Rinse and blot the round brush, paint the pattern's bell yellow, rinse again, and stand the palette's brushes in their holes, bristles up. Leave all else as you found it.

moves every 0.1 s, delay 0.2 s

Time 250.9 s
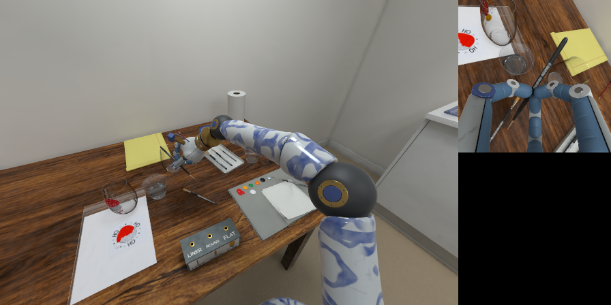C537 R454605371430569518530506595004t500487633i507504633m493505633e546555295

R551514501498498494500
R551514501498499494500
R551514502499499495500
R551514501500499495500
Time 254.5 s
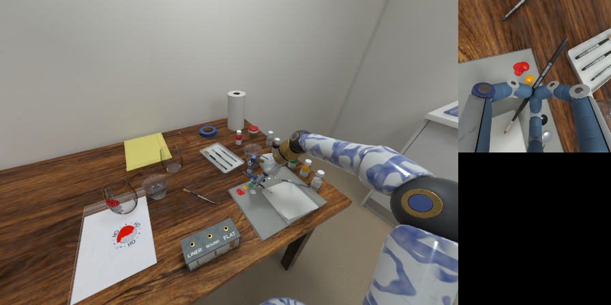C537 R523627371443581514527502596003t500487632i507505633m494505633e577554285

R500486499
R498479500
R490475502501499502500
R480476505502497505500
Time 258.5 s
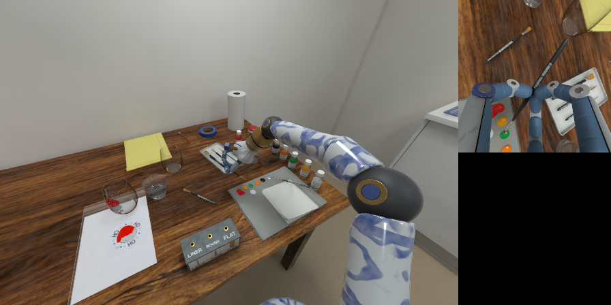C537 R498615377439578511515499599003t500487632i507505633m494505633e565557295

hold
hold
hold
R500500500 B499500503
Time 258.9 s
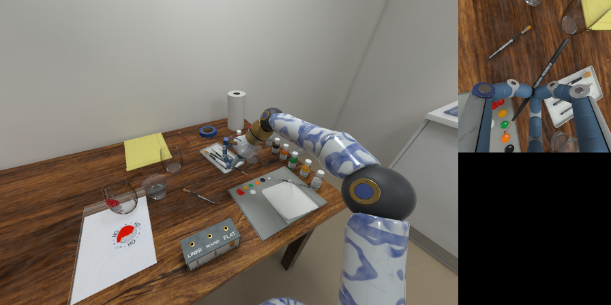C537 R499612378442581510515498599003t500487632i507505633m494505633e562557295

B497502511
B495504523
B492506536
B489507547
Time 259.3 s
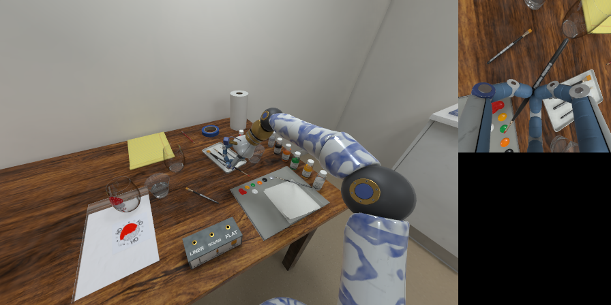C537 R499612378442581510515499599003t500487632i507505633m494505633e563557295

B487509556
B485510564
B483511570
B482511574
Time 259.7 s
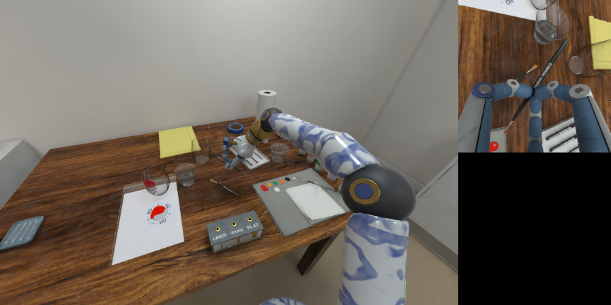C537 R499612378442581510515499599003t500487632i507505633m494505633e562557295

B482511577
B482511577
B482511574
B483511570
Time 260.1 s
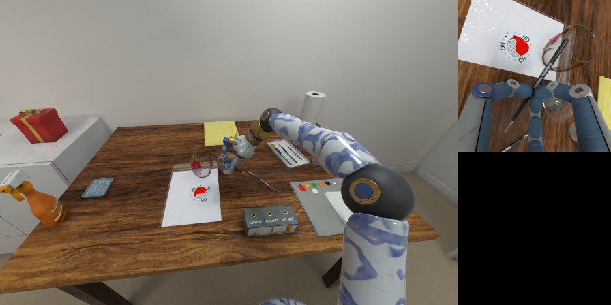C537 R499612378442581510515499599003t500487632i507505633m494505633e562557295

B485510565
B487509557
B489507548
B491506537
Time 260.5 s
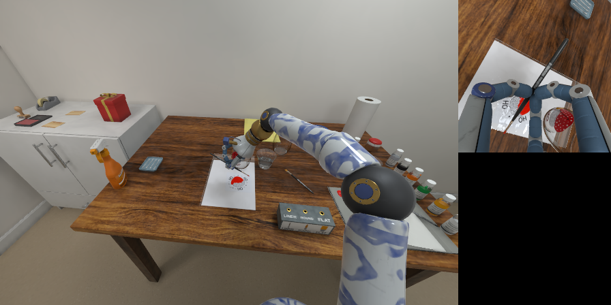C537 R499612378442581510515499599003t500487632i507505633m494505633e565557295

B494504525
B497502512
hold
hold
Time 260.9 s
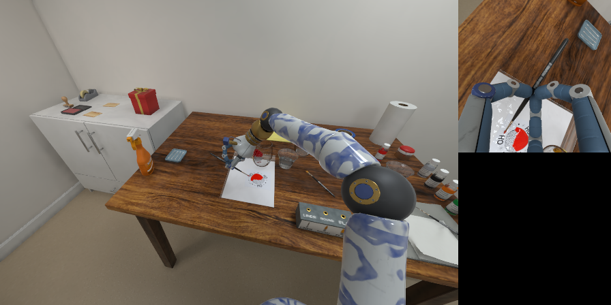C537 R499612378442581510515498599003t500487632i507505633m494505633e563557295

hold
hold
R502506503500500499500
R504513507499499498500
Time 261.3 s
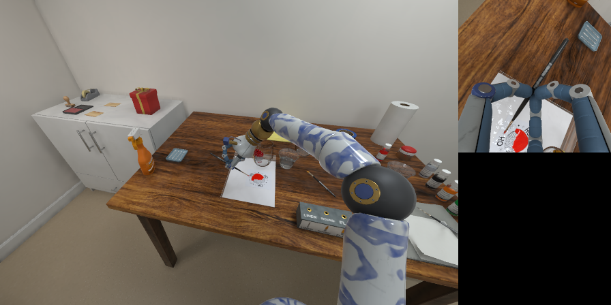C537 R499612378442581510515499599003t500487632i507505633m494505633e562557295

R506523512498499497500
R508529516498500497500
R506526514
R505518509500500499500
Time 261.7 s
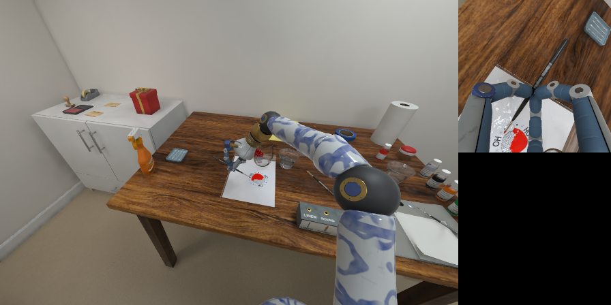C537 R501620382444583508514500599003t500487632i507505633m494505633e562560299

R502509504
hold
hold
hold
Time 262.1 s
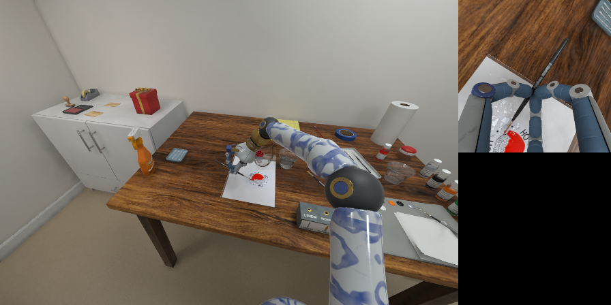C537 R502627385445583507514501599003t500487632i507505633m494505633e561566303

hold
R500502500
R499504500
R499506500
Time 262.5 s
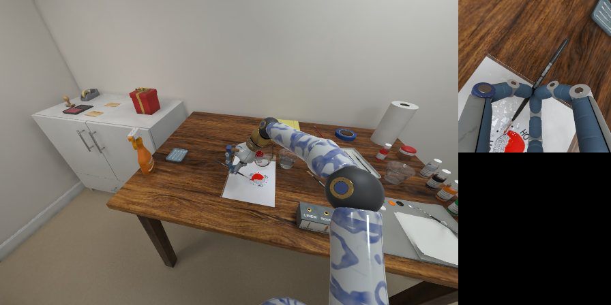C537 R502626385445583507514500599003t500487632i507505633m494505633e561566303

R499507499499500500500
R500506500
R500503500
R501501500
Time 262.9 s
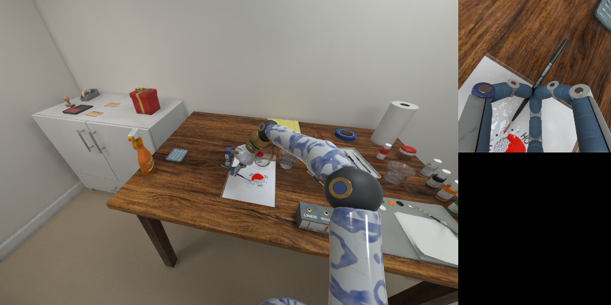C537 R502629385445583507514501599003t500487632i507505633m494505633e561566304

R502500501
R500500502
R498500501
R497500499
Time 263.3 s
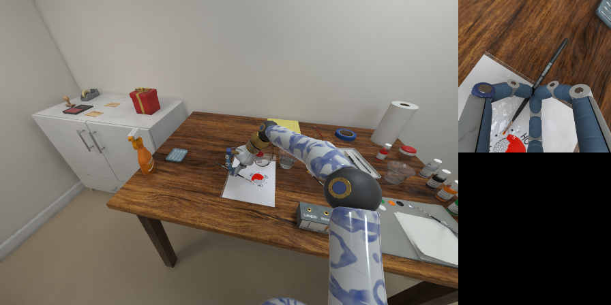C537 R502630385445583507514501599003t500487632i507505633m494505633e562567304

R498499498
R500499497
R502500497
R503500499
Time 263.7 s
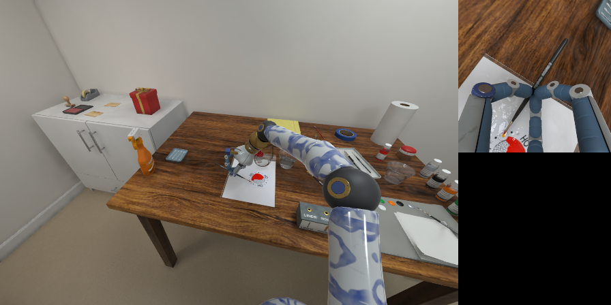C537 R501630385445584507514501599003t500487632i507505633m494505633e561567304

R503500501
R503500502
R503499502
R501499503
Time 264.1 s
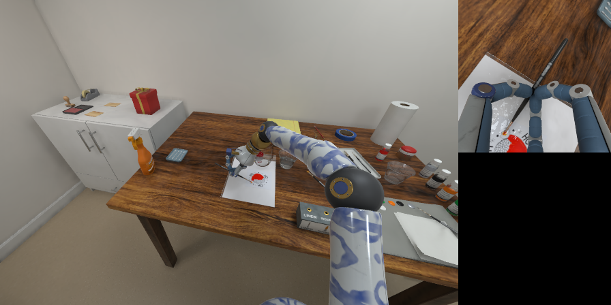C537 R503630385445583507514501599003t500487632i507505633m494505633e562566304

R498500503
R496500502
R496500501
R496500499
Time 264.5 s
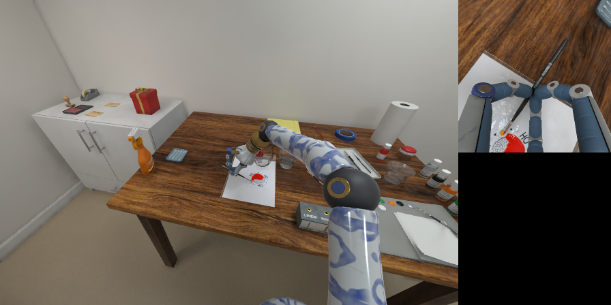C537 R503630386445583507514501599003t500487632i507505633m494505633e561567305

R496500498
R497499497
R499500496
R501500495
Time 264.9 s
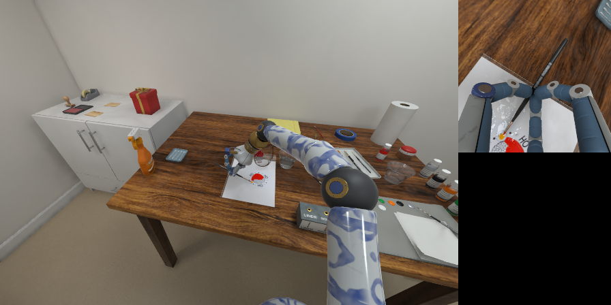C537 R501630386445584507514501599003t500487632i507505633m494505633e561567305

R502500496
R504499498
R505500499
R504500500
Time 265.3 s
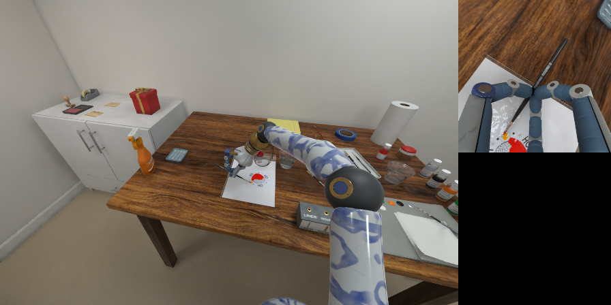C537 R501630384445584507514501599003t500487632i507505633m494505633e561566303

R503500502
R503500503
R501500504
hold
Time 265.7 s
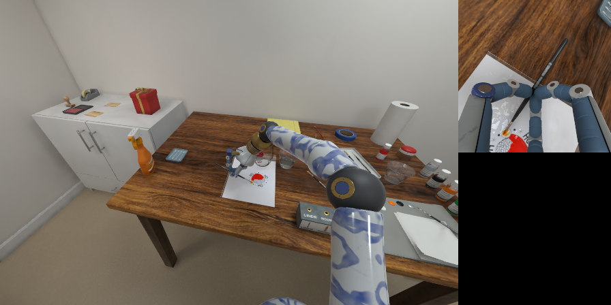C537 R503630384445583507514501599003t500487632i507505633m494505633e562566303

hold
hold
R501499502
R501499503
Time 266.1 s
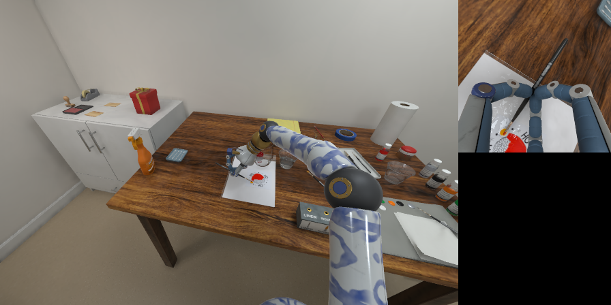C537 R503630385445583507514501599003t500487632i507505633m494505633e562567304

R499500503
R498500503
R497500502
R497500501
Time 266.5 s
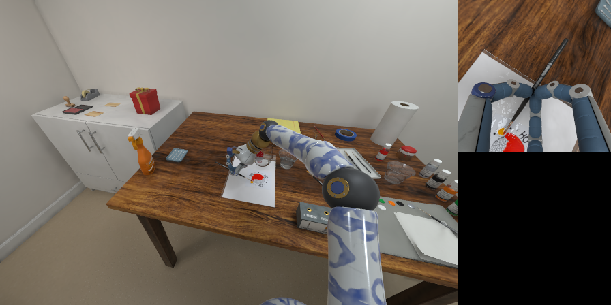C537 R503630386445583507514501599003t500487632i507505633m494505633e561568305

R496500500
R496500499
R496499498
R497499498
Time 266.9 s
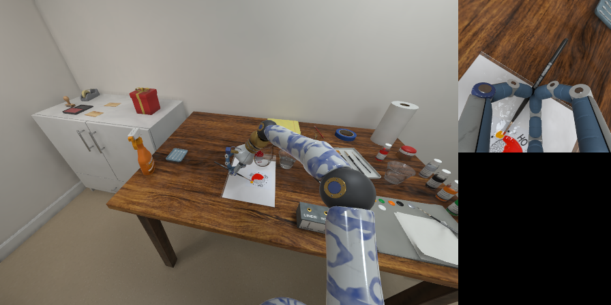C537 R502630387445584507514501599003t500487632i507505633m494505633e560568305

R498500497
R498500496
R499500496
R500500496
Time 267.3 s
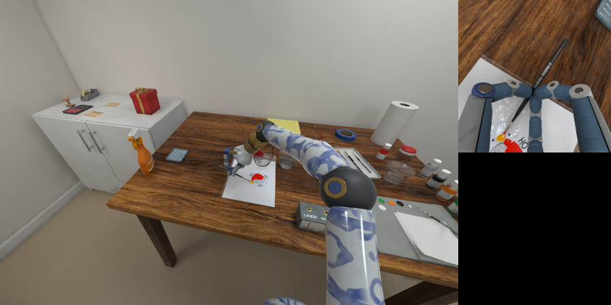C537 R500630386445584507514501599003t500487632i507505633m494505633e560567305

R501500496
R501499496
R502500497
R503500497
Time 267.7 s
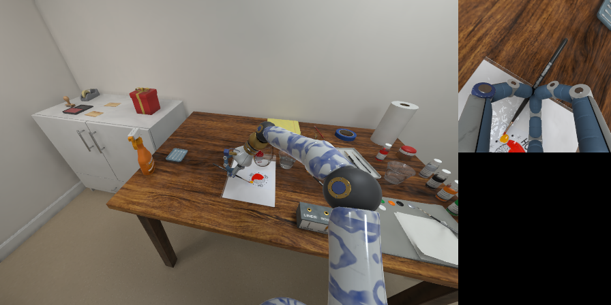C537 R500630384445584507514501599003t500487632i507505633m494505633e561566304

R504500498
R504499499
R504500501
R504500501
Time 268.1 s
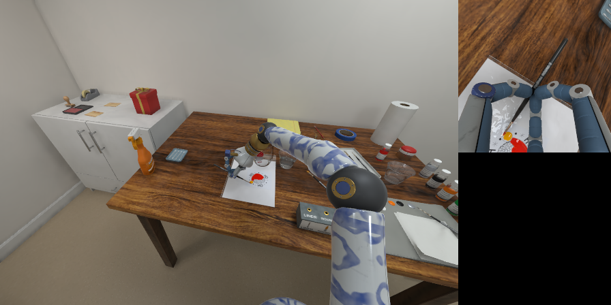C537 R501630383445583507514501599003t500487632i507505633m494505633e562565303

R504500502
R503499502
R503500503
R502500504
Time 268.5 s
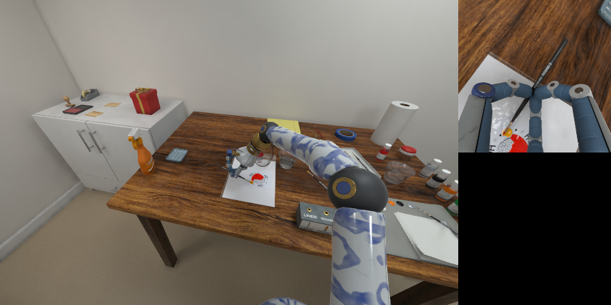C537 R503630384445583507514501599003t500487632i507505633m494505633e562565303

R501500504
R499500504
R499499503
R498499503
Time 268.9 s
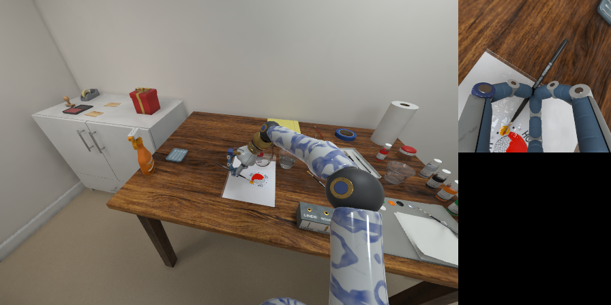C537 R504630385445583507514501599003t500487632i507505633m494505633e562566304

R499494502
R499489501
R500483499
R500481499
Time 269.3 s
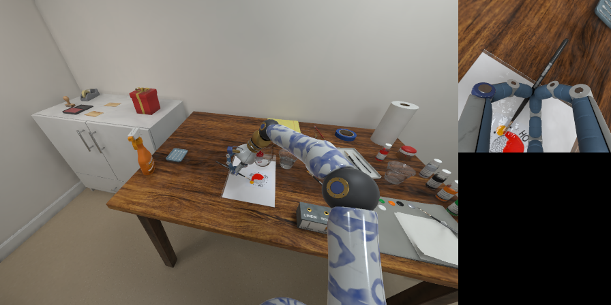C537 R503629386445584507514501599003t500487632i507505633m494505633e561567305

R500487500
hold
hold
hold
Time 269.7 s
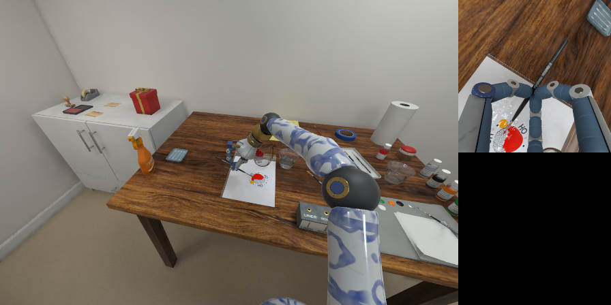C537 R503623386445584507514501599003t500487632i507505633m494505633e560566304

R506495503502502501500
R514489506504504502500
R525482509506506505500
R534476513509508507500
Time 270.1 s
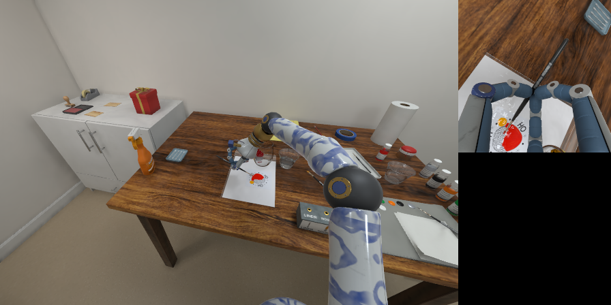C537 R505621387445583509516499599003t500487632i507505633m494505633e561565303

R540472514510508508500
R542471514510508509500e530496484
R544472514510507510500
R546473514511507511500
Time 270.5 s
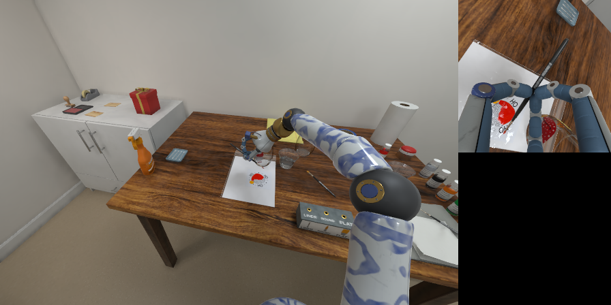C537 R520611393439575526528489596003t500487632i507505633m494505633e570561297

R545475515511506511500
R545478515512505512500
R543483515513505513500
R542488515513505513500
